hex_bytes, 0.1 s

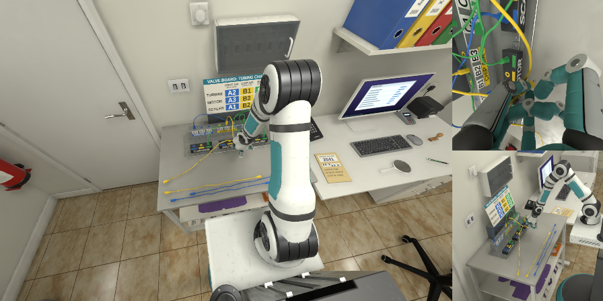R 80 779 609, -9 89 44, -62 30 -73, 14, tips 0 -4 144, 26 -8 108, 16 21 108, -5 13 146, 20 7 93. Base. Camera 1732, 0 81 59, 100 0 0

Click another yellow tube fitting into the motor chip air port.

79480382381E7818C0E9A800800800800800800800800800800800800800800800800800800
